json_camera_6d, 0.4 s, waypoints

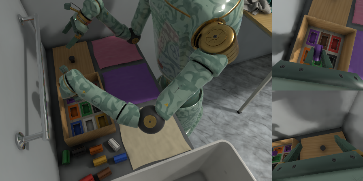R -340 -257 940, -71 60 37, -35 -76 55, 110. L -262 19 848, -23 23 95, 91 -28 29, 25. Base. Camera 782, -1 -59 -81
{"right": {"position": [-0.340, -0.257, 0.940], "rotation": [-0.608, -0.262, -0.749, -0.352, -0.757, 0.550], "gripper": 0.110}, "left": {"position": [-0.262, 0.019, 0.848], "rotation": [-0.335, -0.932, 0.140, 0.913, -0.284, 0.294], "gripper": 0.025}, "base": [0.000, 0.000, 0.000]}

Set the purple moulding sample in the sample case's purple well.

{"right": {"position": [-0.340, -0.256, 0.940], "rotation": [-0.608, -0.262, -0.750, -0.352, -0.757, 0.550], "gripper": 0.110}, "left": {"position": [-0.290, 0.007, 0.887], "rotation": [-0.328, -0.934, 0.141, 0.915, -0.277, 0.293], "gripper": 0.021}, "base": [0.000, 0.000, 0.000]}
